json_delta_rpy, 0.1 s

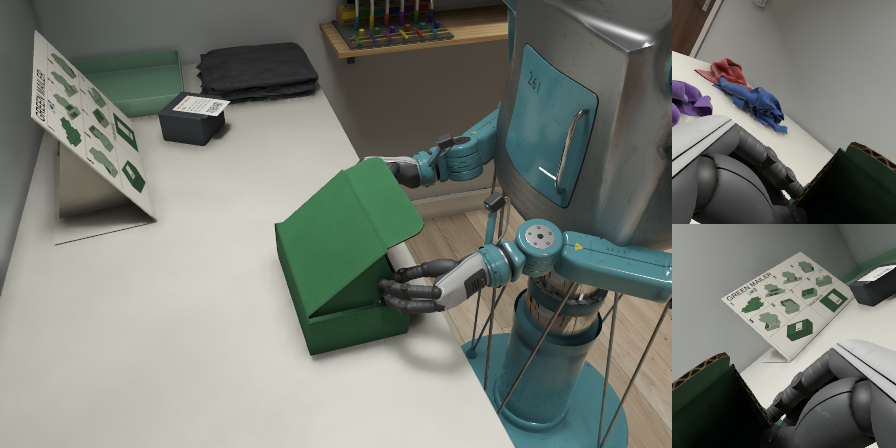R 415 -107 111, 80 55 -25, 57 -82 0, 3, tips 15 39 124, 21 59 127, 5 56 123. L 413 112 112, 81 -53 -25, -55 -83 -1, 4, tips 13 -37 124, 22 -57 126, 4 -56 126. Base. Camera 640 700 722, -19 -76 -62, -97 25 -1

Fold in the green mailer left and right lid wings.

{"right": {"position": {"x": 0.1, "y": -1.0, "z": -1.0}, "grip": 0.00, "thumb": {"thumb_x": 0.1, "thumb_y": -7.3, "thumb_z": 3.1}, "index": {"index_x": 1.0, "index_y": 10.1, "index_z": 3.8}}, "left": {"position": {"x": -0.6, "y": 0.3, "z": -0.7}, "grip": 0.00, "index": {"index_x": -0.1, "index_y": 0.9, "index_z": -1.2}}}
